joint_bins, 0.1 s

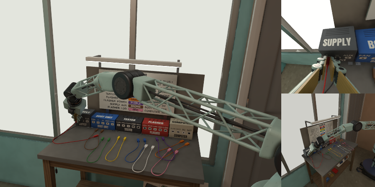R joints 30 80 32 146 -40 -93, 1068 -748 72, 26 -57 -78, -95 0 -31, 11. Torso joints 149. Camera 386 554 694, 16 -94 -28, -98 -18 4

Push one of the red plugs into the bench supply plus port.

128 130 123 130 123 125 32 128
